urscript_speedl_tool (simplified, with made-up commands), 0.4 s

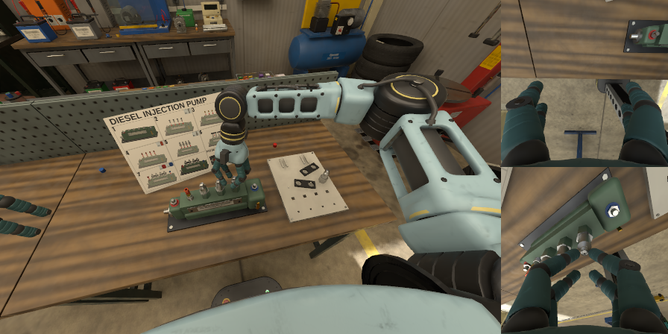R -56 411 278, -9 97 -24, 93 0 -36, 11, tips 18 -14 131, 19 14 131, -19 14 131, -19 -14 131. L -444 291 93, 0 100 0, 98 0 22, 112, tips 19 66 131, 19 -66 131, -19 -66 131, -19 66 131. Base. Head -13 52. Camera 596, 0 78 62, 100 0 0

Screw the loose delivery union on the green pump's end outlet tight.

right: speedl(in_tool([0.002, 0.002, 0.001, -0.03, 0.00, -0.04]), a=5)
right: rq_move(255)
right: set_thumb([0.000, 0.037, -0.016])
right: set_index([0.000, -0.058, -0.029])
right: set_middle([0.000, -0.055, -0.027])
right: set_ring([0.000, 0.057, -0.027])
left: speedl(in_tool([0.000, 0.000, 0.000, 0.00, 0.00, 0.00]), a=5)
left: rq_move(0)
left: set_thumb([0.000, 0.000, 0.000])
left: set_index([0.000, 0.000, 0.000])
left: set_middle([0.000, 0.000, 0.000])
left: set_ring([0.000, 0.000, 0.000])
set_base([0.000, 0.000, 0.000])
set_head([0.00, 0.00])
